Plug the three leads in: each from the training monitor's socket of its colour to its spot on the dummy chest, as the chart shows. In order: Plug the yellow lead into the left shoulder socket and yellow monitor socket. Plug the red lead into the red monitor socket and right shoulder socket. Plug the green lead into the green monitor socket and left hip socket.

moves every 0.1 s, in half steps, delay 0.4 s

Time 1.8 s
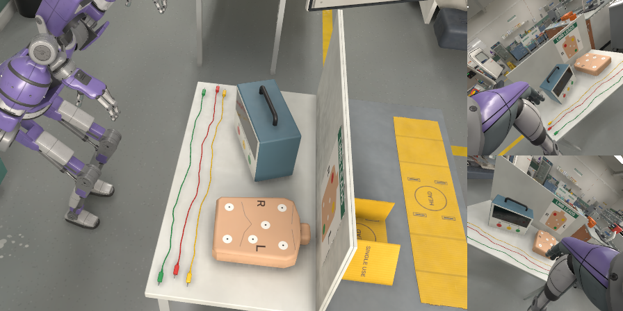C551 R411740488500600499597500476096t515488623i521606624m504606625r487607622e344748468 L434719587500600500403500523096t515512623i521394624m504394625r487393622e417715654

hold
B501499500
B502496501
B504492502
B507487503
B509482504
B511478505
B513475506
B515472506
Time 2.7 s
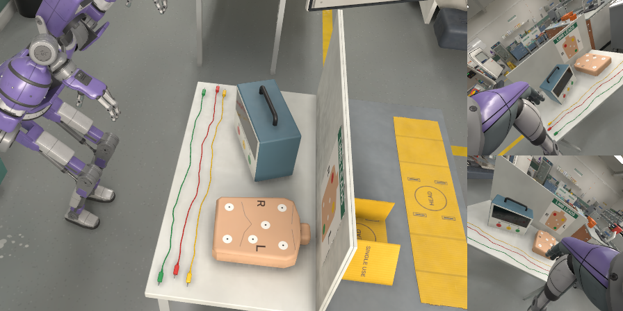C551 R412740486500600499597500477096t515488623i521606624m504606625r487607622e346748465 L435719586500600500403500523096t515512623i521394624m504394625r487393622e418715651

B517469507
B518466508
B519464508
B520462508
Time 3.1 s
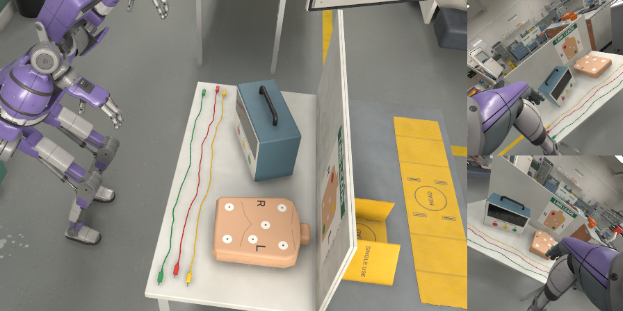C551 R416740476500600499598500478096t515488623i521606624m504606625r487607622e350748455 L438719576500600500402500521096t515512623i521394624m504394625r487393622e419715642

B521460509
B521460509
B522459510
B521460509
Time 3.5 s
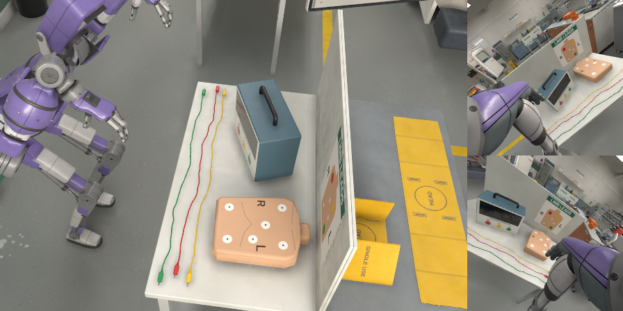C551 R423740462500600499598500481096t515488623i521606624m504606625r487607622e358748439 L442719562500600500402500519096t515512623i521394624m504394625r487393622e423715628

B521460509
B520462508
B520464508
B519465508
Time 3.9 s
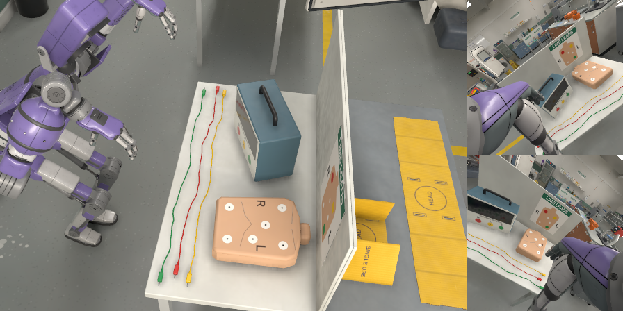C551 R431740448500600499599500483096t515488623i521606624m504606625r487607622e367748422 L447719549500600500401500517096t515512623i521394624m504394625r487393622e426715612

B517468508
B515470507
B513474506
B512478505
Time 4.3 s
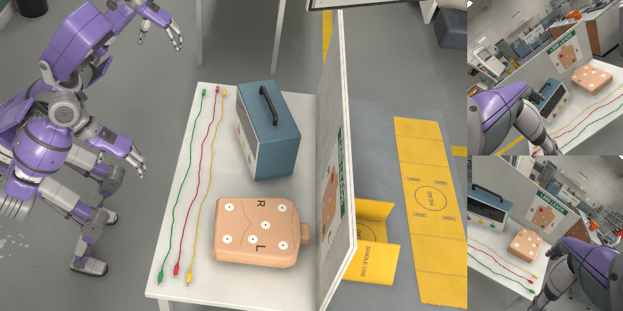C551 R440740432500600499599500485096t515488623i521606624m504606625r487607622e375748406 L454719533500600500401500514096t515512623i521394624m504394625r487393622e430715598

B510482504
B508485503
B505490502
B503494501
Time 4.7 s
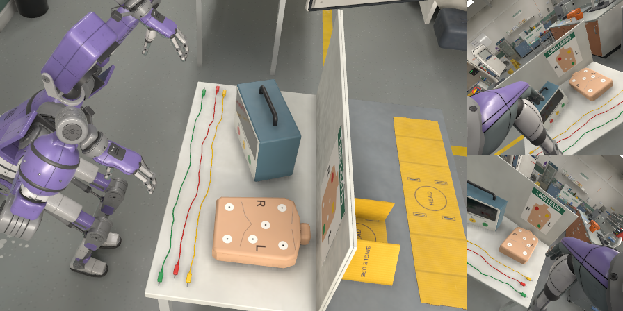C551 R445740422500600500599500487096t515488623i521606624m504606625r487607622e381748395 L457719523500600500401500513096t515512623i521394624m504394625r487393622e433715587

hold
hold
hold
hold
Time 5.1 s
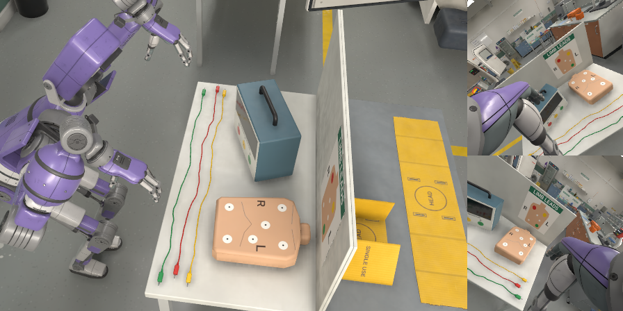C551 R448740417500600500599500488096t515488623i521606624m504606625r487607622e384748390 L459719518500600500401500512096t515512623i521394624m504394625r487393622e435715583

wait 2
Li499500500m500505500r500501500
Li497500500m500529496r500518501
Li495500500m501554477r501547490
Li495500500m502553460r502563461
Lm502533455r502546449
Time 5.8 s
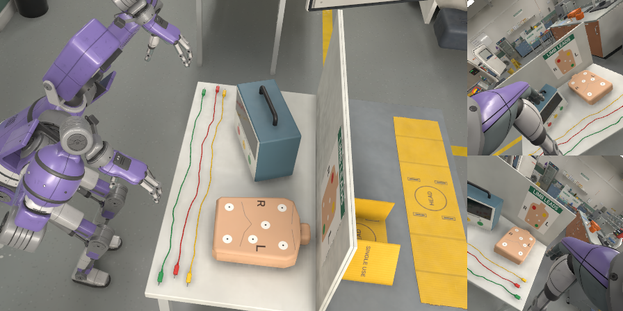C551 R448740417500600499599500488096t515488623i521606624m504606625r487607622e384748390 L460719519500600500401500512096t515512623i521394624m504395625r487393622e435715583

Lm501511470r502520456
hold
Lr500500492
hold
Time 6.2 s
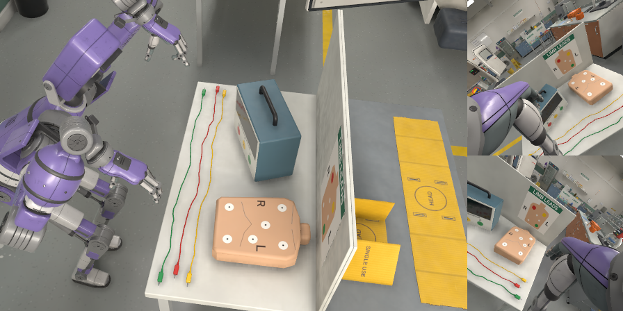C551 R448740417500600499599500488096t515488623i521606624m504606625r487607622e384748390 L460719519500600500401500512073t515512623i516395624m506454588r489457588e435715583

Lr500500499
Rm500499500
Ri498500500m500485500r500492501
Ri496500500m500453485r500462496
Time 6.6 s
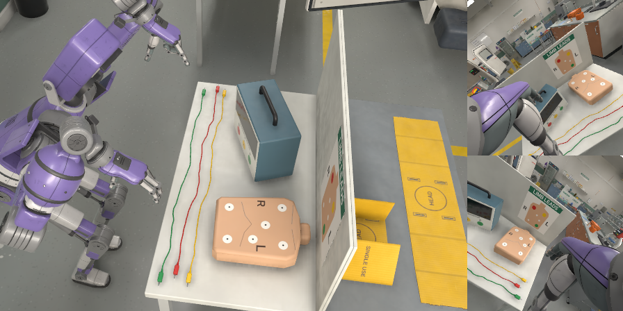C551 R448740417500600499599500488096t515488623i521606624m504606625r487607622e384748390 L460719519500600500401500512072t515512623i515395624m506456575r490460566e435715583

Ri495500500m501444465r502437471
Rm502457453r502445450
Ri498500500m502481463r503471453
Rr501494471
Rr500500490
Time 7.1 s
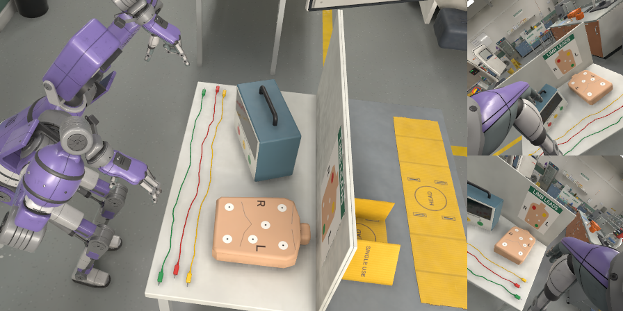C551 R448740417500600499599500488081t515488623i518606624m504562612r487568617e384748390 L460719519500600500401500512072t515512623i515395624m506456575r490460566e435715583

Rr500501495
hold
R502504499t500505501i499495501 L501504504t500495502i500510502
R504510499497500500500t500510501i499490501 L505512512503500500500t500490502i500516502
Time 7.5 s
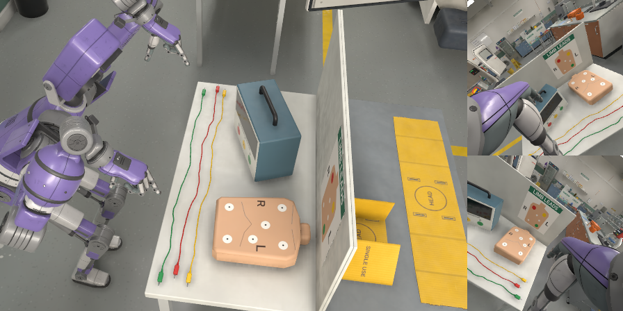C551 R448740417500600499599500488072t515488623i516605624m506544575r490540568e384748390 L460719519500600500401500512072t515512623i515395624m506456575r490460566e435715583

R509520498494500500500t500512501i500489501 L512524524504500499500t500489501i500516501
R516532497491500502500t500513500i500488500e506514498 L520538538509500498500t500488500i500512500
R520544493488500502500t500512500i500487500e505520496 L527552553512500498500t500490500i500511500
R526554494486500502500t500513500i500487500 L532564565513500500500t500489500i500512500
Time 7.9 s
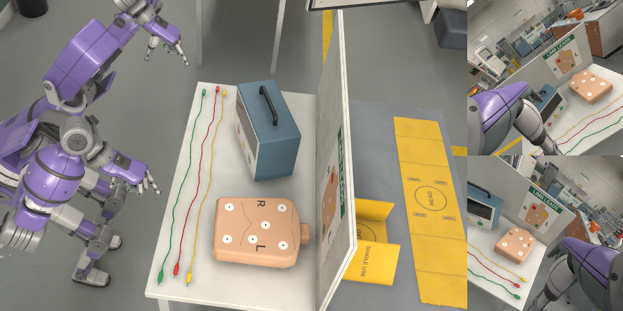C551 R448741417500600499599500488067t515490624i515602625m506543575r490540566e384748390 L460720519500600500401500512067t515510624i515400625m506456575r490460566e435715584

R529560491483500501500t500514500i500487500 L535570572516500500500t500488500i500512500
R529562491483500501500t500513500i500488500 L534572574516500500500t500490500i500512500
R529564491483500501500t500510500i500489500 L535574575517500499500t500490500i500505500
R529562491483500501500t500508500i500495500 L535574575516500497500t500491500i500505500e488550557
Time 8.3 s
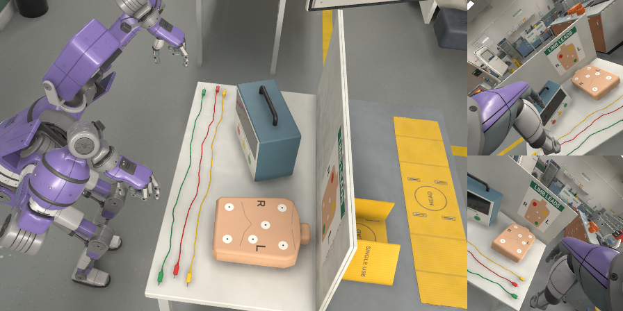C551 R451748416499600492599500488044t515506624i515586625m506543575r490540566e384752389 L464728528501600507401501512044t515496625i515417626m506456575r490460566e437722593

R529560491484500503500t500501500i500496500 L534572574516500497500t500491500e483548557
R529562491484500503500t500502500 L535574575516500500500t500491498i501515497m500500499r500500499e482550552
R528562492484500500500t500503499i500496499m500500499 L535572572514500498500t500499500i500501500r500499500e479550549
R528564492483500501500t501518495i502482495m500500497r500500498 L537574574516498497500t500499500r500499500e475548548
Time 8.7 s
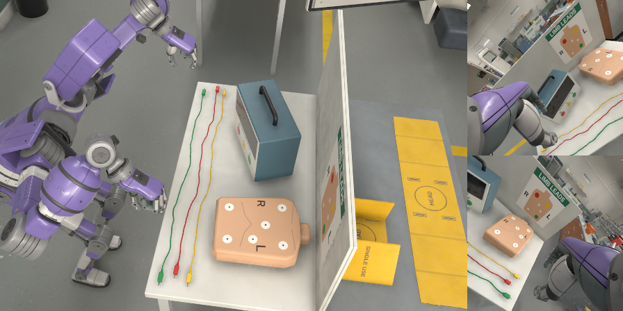C551 R458762413498598479599500488021t515521624i515571625m506543575r490540566e385755388 L472745545502598519401500512024t515482625i515429626m506456575r490460566e436733605

R528562492483500501500t500501500i500499500m500501500r500499500 L534574574516500497500r500500501
R526562494486498502500t501512497i502488497m500500499r500500499 L534574571514500498500t500499500i499497500m500500501
R525564492487500500500t500492503i499509503m500500502r500500501 L534576571514500498500
R522566492487500500500t500495502 L532580568514500498500
